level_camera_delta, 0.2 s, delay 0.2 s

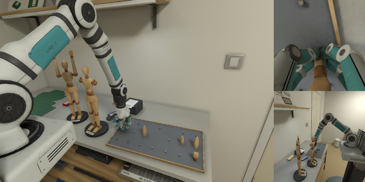R -109 566 729, 0 100 0, 3 0 100, 16, tips 0 -15 147, 15 -5 147, 10 14 147, -9 13 147, -14 -5 148. Camera 600, -2 41 91, 100 4 0

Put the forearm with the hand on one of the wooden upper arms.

R502491500500500500484t500512495i487504492m490486491r509488492l516505491
